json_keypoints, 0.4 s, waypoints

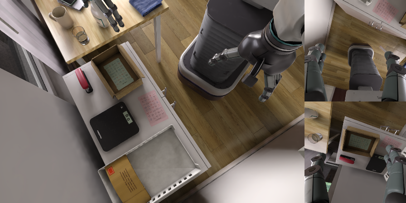R 596 -324 304, 0 0 -100, 0 100 0, 126, tips 0 -75 146, 12 74 147, -12 74 147. L 551 125 336, 0 0 -100, 0 -100 0, 126, tips 0 75 145, 12 -74 147, -12 -74 147. Camera 808 78 731, -18 -21 -96, -62 79 -5
{"right": {"points": [595.6, -324.5, 423.9, 595.5, -397.5, 303.8, 595.8, -251.4, 303.9], "thumb": [0.0, -74.9, 145.6], "index": [11.5, 73.6, 146.8], "middle": [-11.5, 73.6, 146.8]}, "left": {"points": [551.5, 124.6, 456.5, 551.3, 51.7, 336.4, 551.2, 197.8, 336.6], "thumb": [0.0, 75.1, 145.4], "index": [11.5, -74.0, 146.6], "middle": [-11.5, -74.0, 146.6]}}

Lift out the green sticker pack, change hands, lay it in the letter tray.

{"right": {"points": [599.5, -323.9, 417.3, 598.1, -390.5, 297.3, 600.6, -257.1, 297.4], "thumb": [0.0, -62.9, 145.6], "index": [11.5, 62.6, 146.8], "middle": [-11.5, 62.6, 146.8]}, "left": {"points": [551.7, 124.2, 456.2, 551.6, 51.3, 336.1, 551.4, 197.4, 336.3]}}
